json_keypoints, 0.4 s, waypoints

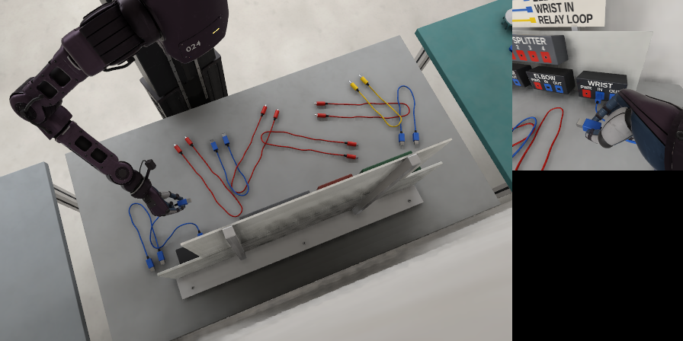R 266 -277 934, 24 59 -77, 92 -39 -1, 5, tips 13 26 104, 14 49 106, 5 38 53, -9 36 47, -18 35 43. Base. Camera 616 -250 2058, -24 18 -95, 63 77 -2
{"arm": {"points": [237.7, -347.9, 1026.8, 254.9, -272.4, 934.3, 278.1, -282.2, 934.1], "thumb": [13.2, 26.0, 104.5], "index": [13.7, 49.4, 105.6], "middle": [5.5, 38.1, 52.6], "ring": [-8.5, 36.3, 47.0], "little": [-18.3, 34.9, 43.1]}, "base": [0.0, 0.0, 0.000]}

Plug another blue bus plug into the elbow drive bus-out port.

{"arm": {"points": [238.3, -344.8, 1027.8, 257.8, -270.5, 935.1, 276.3, -278.3, 934.9], "thumb": [14.4, 39.1, 100.3], "index": [15.6, 36.4, 100.7], "middle": [5.4, 38.2, 52.3], "ring": [-9.0, 35.9, 46.5], "little": [-17.8, 34.2, 43.7]}, "base": [29.3, 94.4, -0.111]}
